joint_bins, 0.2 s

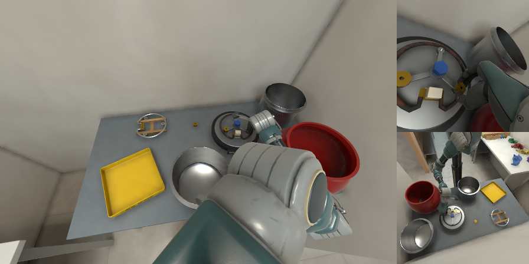R joints -39 21 48 116 15 -71 46, 191 -562 101, -1 0 -100, 31 -95 0, 19, tips 16 31 124, 24 65 125, 6 64 125, -10 40 60, -21 40 54. Torso joints 773. Base. Head -48 56. Camera 96 -57 732, 38 -41 -83, -74 -67 0

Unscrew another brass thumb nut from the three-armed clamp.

101 140 132 120 176 168 77 11 128 128 128 128 128 128 128 128 128 128 128 128 128 128 127 128 128 128 128 128 128
